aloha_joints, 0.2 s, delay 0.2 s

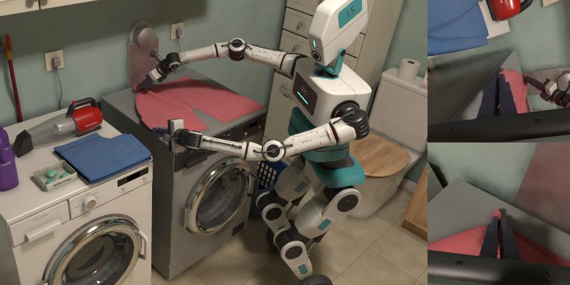R joints 95 40 -122 40 -100 42 -128, 728 -583 889, 55 -43 -72, -62 -79 0, 5. L joints 63 -7 -40 33 90 -41 16, 713 -152 902, 43 -84 -33, 1 -36 93, 4. Torso joints 303. Base. Camera 965 1445 1937, -25 -79 -56, -96 25 8
[1.096, -0.123, -0.695, 0.577, 1.577, -0.714, 0.281, 0.03, 1.667, 0.704, -2.125, 0.694, -1.739, 0.739, -2.229, 0.04, 0.303, 0.000, 0.000, 0.000]

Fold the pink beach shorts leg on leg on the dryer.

[1.142, -0.042, -0.832, 0.788, 1.536, -0.745, 0.396, 0.00, 1.729, 0.752, -2.135, 0.773, -1.764, 0.771, -2.217, 0.03, 0.303, 0.000, 0.000, 0.000]
